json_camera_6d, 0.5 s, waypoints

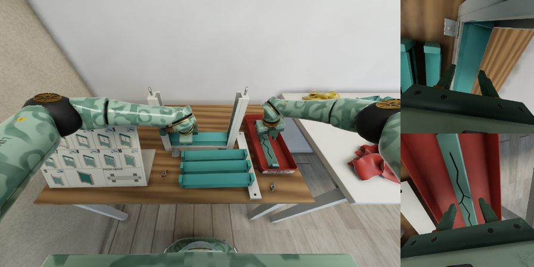R 345 27 688, 26 62 74, 97 -16 -21, 53. L -51 14 623, 3 30 95, 0 -95 30, 53. Base. Head 0 50. Camera 1321, 0 -64 -77
{"right": {"position": [0.345, 0.027, 0.688], "rotation": [0.012, -0.768, 0.641, 0.966, -0.156, -0.205], "gripper": 0.053}, "left": {"position": [-0.051, 0.014, 0.623], "rotation": [-0.999, 0.006, 0.032, 0.003, -0.954, 0.299], "gripper": 0.053}, "base": [0.000, 0.000, 0.000], "head": [-0.002, 0.873]}

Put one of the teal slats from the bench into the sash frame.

{"right": {"position": [0.326, 0.037, 0.573], "rotation": [-0.382, -0.730, 0.567, 0.889, -0.457, 0.010], "gripper": 0.053}, "left": {"position": [-0.106, 0.025, 0.526], "rotation": [-1.000, 0.005, 0.018, 0.002, -0.915, 0.404], "gripper": 0.053}, "base": [0.000, 0.001, 0.000], "head": [0.001, 0.872]}
